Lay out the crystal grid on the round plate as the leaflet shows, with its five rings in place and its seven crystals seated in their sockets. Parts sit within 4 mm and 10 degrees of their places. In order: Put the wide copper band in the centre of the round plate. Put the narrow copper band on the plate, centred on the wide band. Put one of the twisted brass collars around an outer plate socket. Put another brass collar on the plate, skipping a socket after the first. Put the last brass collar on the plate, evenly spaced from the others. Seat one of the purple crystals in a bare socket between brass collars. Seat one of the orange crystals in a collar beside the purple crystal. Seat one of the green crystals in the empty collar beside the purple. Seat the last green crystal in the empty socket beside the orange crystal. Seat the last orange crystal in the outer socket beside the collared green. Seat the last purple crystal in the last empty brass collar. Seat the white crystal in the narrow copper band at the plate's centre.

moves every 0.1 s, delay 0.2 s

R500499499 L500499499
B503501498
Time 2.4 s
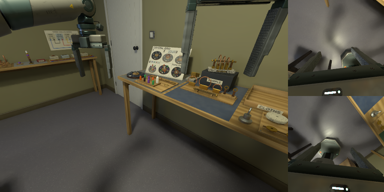C528 R541521312500600500599500486128e608473262 L444546379500600500599500485128e398498311 E509528

B511503494
R501500500 B521506488
L501501502 B532509481
B541512476
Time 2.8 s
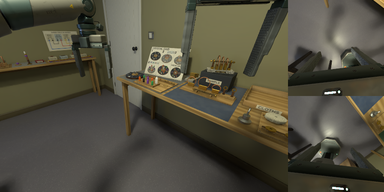C528 R541520312500600500599500486128e608474264 L444546380500600500599500485128e398498312 E509528

B548514472
B553515469
B556515467
B557515466
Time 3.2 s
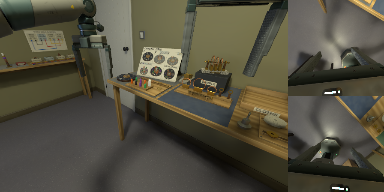C528 R542521312500600500599500486128e608473263 L444546380500600500599500485128e398498311 E509528

B556515467
B553514469
B547513472
B539511477
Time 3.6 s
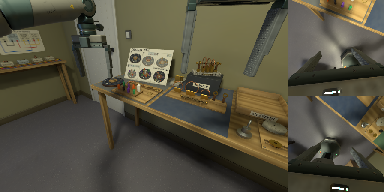C528 R542521312500600500599500486128e608473262 L444546379500600499599500485128e398498310 E509528

B530509482
B520506488
hold
B502502498
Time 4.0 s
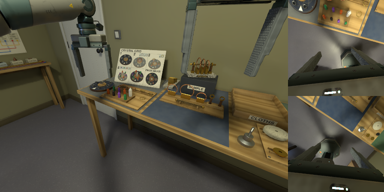C528 R541521311500600500599500486128e608473261 L444546379500600499599500485128e397498309 E509528

B502506498
B505513496
B508519494
B511525492
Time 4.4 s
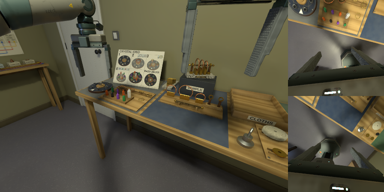C528 R541521312500600500599500486128e607473263 L444545379500600500599500485128e397498311 E509528

B513530491
B515535490
B517540488
B519544486
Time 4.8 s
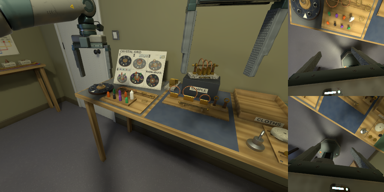C528 R541521312500600500599500486128e607473263 L444546379500600500599500485128e397498311 E509528

B521548484
B522552484
B524556483
B525560482
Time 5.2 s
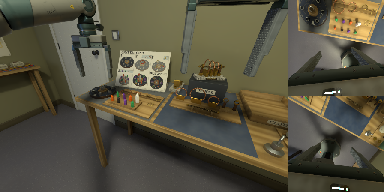C528 R542521312500600500599500486128e610473262 L444546379500600500599500485128e400498309 E509528

B527563480
B528564479
B529566479
B529568479
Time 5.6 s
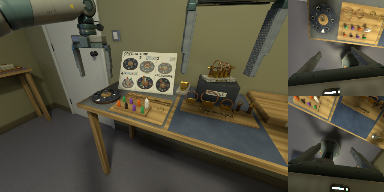C528 R542521312500600500599500486128e608473263 L444546379500600500599500485128e398498311 E509528

B529569479
B530569479
B530568478
B530568478
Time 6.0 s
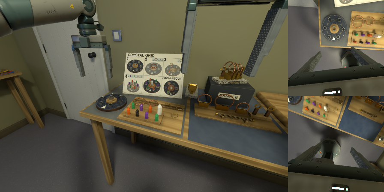C528 R542521312500600500599500486128e608473263 L444546379500600500599500485128e398498311 E509528

B529567479
B528566480
B527563480
B526561481
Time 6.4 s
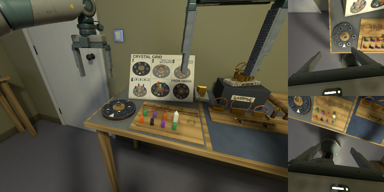C528 R542521312500600500599500486128e608473262 L444546379500600500599500485128e398498311 E509528

B525558482
B524555483
B522551484
B520547485
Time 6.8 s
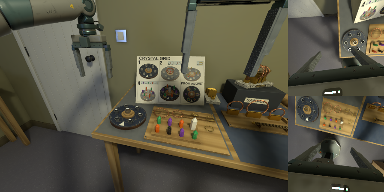C528 R542521312500600500599500486128e608473262 L444546379500600500599500485128e398498311 E509528

B518543486
B516538488
B514533490
B511527492
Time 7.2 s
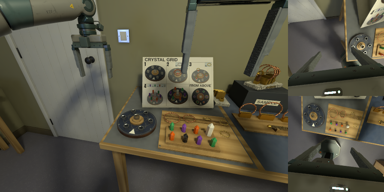C528 R542521312500600500599500486128e608473262 L444546379500600500599500485128e398498310 E509528

B509522493
B507516494
B505511496
hold
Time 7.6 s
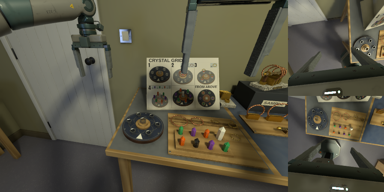C528 R542521312500600500599500486128e609473262 L445546379500600500599500485128e399498310 E509528

hold
hold
hold
hold
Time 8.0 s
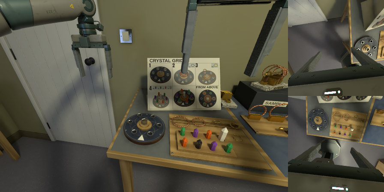C528 R542521312500600500599500486128e608473263 L444546379500600500599500485128e398498311 E509528

hold
hold
hold
E499500
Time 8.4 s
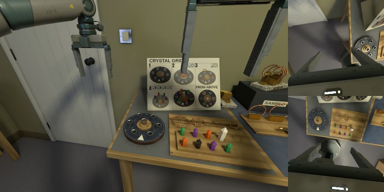C528 R542521312500600500599500486128e608473262 L444546379500600500599500485128e398498311 E509528

E486507
E461519
E434532
E421537
E430533
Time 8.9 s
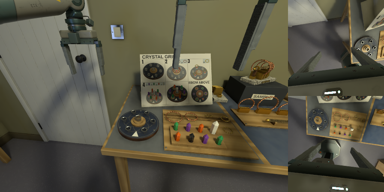C532 R530519317500600500600500498128e602472276 L425545371500600500600500498128e388497297 E502531

hold
hold
hold
hold
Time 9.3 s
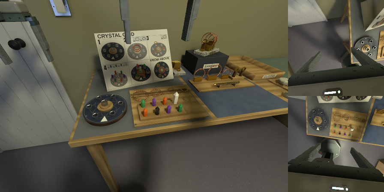C538 R507516322500600500598500522128e586469299 L392542350500600500598500522128e373494269 E488538

hold
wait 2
R499506504500505500465 L496499498
R498513509500511500500 L491499497
R496521516500517500500 L483499495
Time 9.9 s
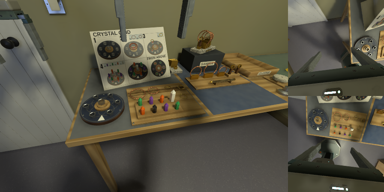C538 R506516322500600500598500521128e586469299 L391541349500600500598500522128e373494268 E488538

R494526520500521500500 L476499494
R493530522500524500500e491502507 L469499492
R493532523500526500500 L465499491
R493532523501526500500 L465499491
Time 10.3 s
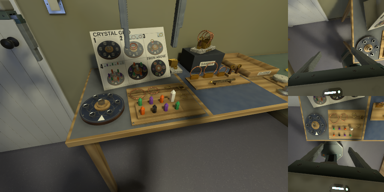C538 R504526329500600499600500497093e584470302 L383541347500600500597500522128e370495266 E488538

R493532524501526500500 L467499491
R493532524501526500500 L474499493
R493532524501526501500e486504509 L481499495e497502497
R493531524501526501500e485503509 L489499497
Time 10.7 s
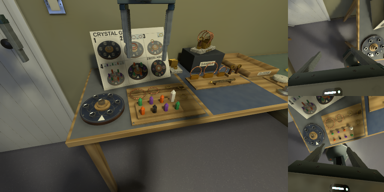C538 R502535336501600500596499471093e581471304 L374542345500600500598500522128e366498263 E488538

R494531524500526501500e484504510
R494531524500526500500e484508515
R493532524500526500500e487515521
R493532524501526500500e488516522
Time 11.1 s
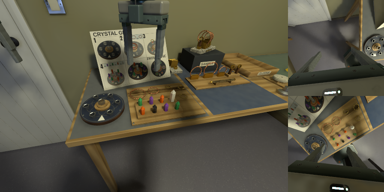C538 R499546345500600499581499442093e576472307 L371542344500600500598500522128e366497263 E488538

R493533524501525500500e486514519
R493533524501525500500e485514519
R493534525501525500500e487520523
R493535524500526501500e489524526
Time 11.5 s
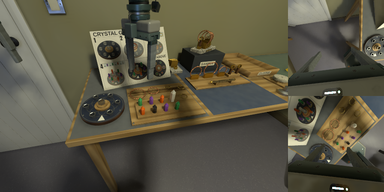C538 R496557352501600500562499421093e572476313 L371542344500600500598500522128e366497262 E488538

R494537524500526501500e491528528 L501499499
R494537521500526501500e490525524
R495537519501525500500e491526524
R496537514501519500500e494528523
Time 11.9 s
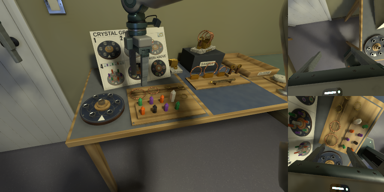C538 R494568359500600499540499408093e569484321 L371542344500600500598500522128e366497262 E488538

R497538512501513500500
R498535508
R499529504
R500519501
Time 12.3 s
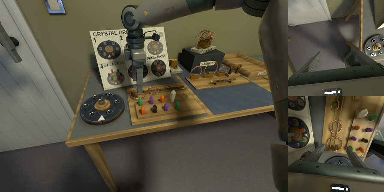C538 R493580364500600500523500403093e567491327 L371541344500600500597500522128e366497262 E488538

R501510499
hold
hold
hold
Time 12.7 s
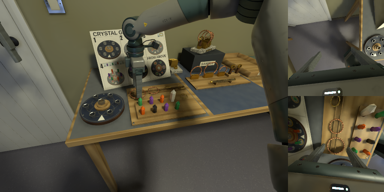C538 R492585364500600500522500402093e566493329 L371541344500600500598500522128e366497262 E488538

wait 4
R502499499 L503497498
R502498499
hold
hold
hold
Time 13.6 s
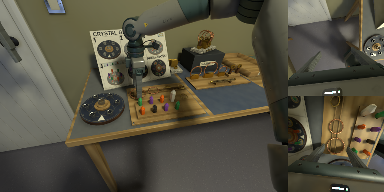C538 R493585364500600500522500402093e567493329 L371541344500600500598500522128e366497262 E488538

R502504500
R502508500
R502512500
R502513500
R501510500
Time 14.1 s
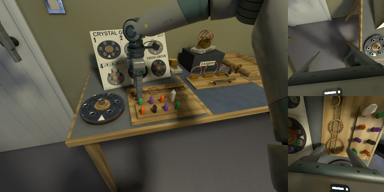C538 R493587364500600500522500402093e567494329 L371541344500600500598500522128e366497262 E488538

hold
hold
R501500499
R501500499500500500460
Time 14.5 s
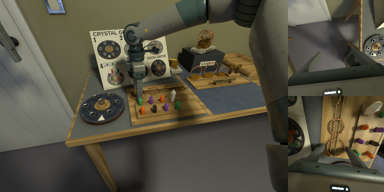C538 R493589365500600500522500402093e567495330 L371541344500600500598500522128e366497262 E488538

R501500499500500500460
R501499499500500500460
R501499500500500500490
R501499500500500500490
R501499499500500500490
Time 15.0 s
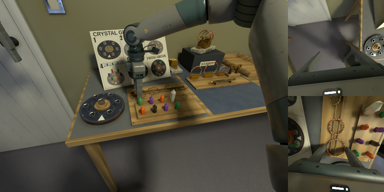C538 R493589364500600500522500402081e567495330 L371541344500600500598500522128e366497262 E488538

R501499499
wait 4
R501491499
R500481499
R496466496e496487492
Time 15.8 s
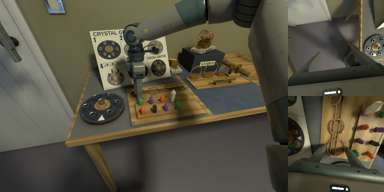C538 R493589364500600500522500402081e566495330 L371541344500600500598500522128e366497262 E488538

R489457492e491482489
R474457483e478481488
R459466475e466484489
R447481469e456489491
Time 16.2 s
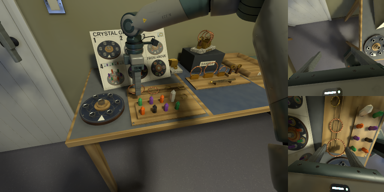C538 R488576362500600500522500402081e564490327 L371541344500600500598500522128e366497262 E488538

R441494465e449494493
R439505463e447499494
R440511463500501501500e446503495
R447518468e452507497
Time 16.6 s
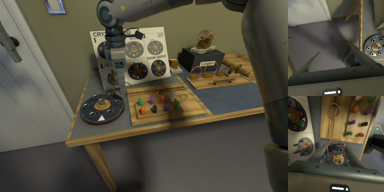C538 R472574352501600500522500402081e550487324 L371541344500600500598500522128e366497262 E488538

R458522474e459510499
R473524483
R485522490
R495515495
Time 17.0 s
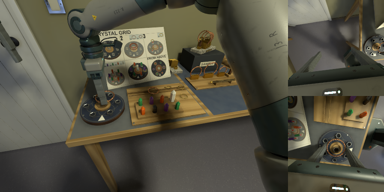C538 R457581343501600500521500402081e536489322 L371541344500600500597500522128e366497262 E488538

R499509498
hold
hold
hold
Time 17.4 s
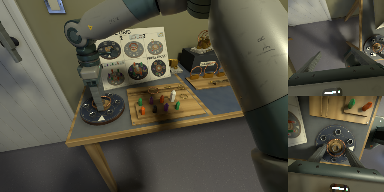C538 R455585342500600500521500402081e534490323 L371541344500600500598500522128e366497262 E488538

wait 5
R501503499
R501507500
R501511500
R501512500
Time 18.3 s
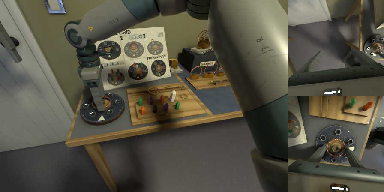C538 R455586342500600500521500402081e534491323 L371541344500600500598500522128e366497262 E488538

R501509499
R501505499
R501502499
hold
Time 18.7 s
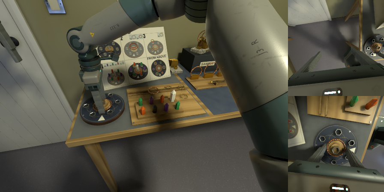C538 R455589342500600500521500402081e533492324 L371541344500600500597500522128e366497262 E488538

hold
hold
R501499499500500500510
hold
hold
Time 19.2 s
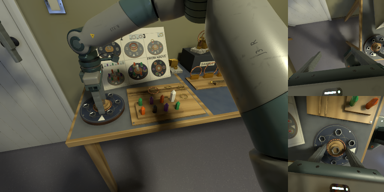C538 R455590342500600500521500402083e533492324 L371541344500600500598500522128e366497262 E488538

hold
R501495499
R501487500
R505475502
R513463505
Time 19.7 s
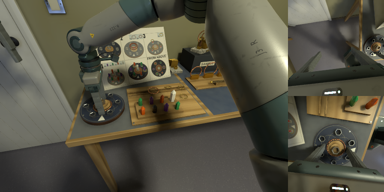C538 R455588342500600500521500402091e533492324 L371541344500600500597500522128e366497262 E488538

R526460511e526485495
R542465519e538487498
R556478526500500500481e547493503
R563491530e553501508
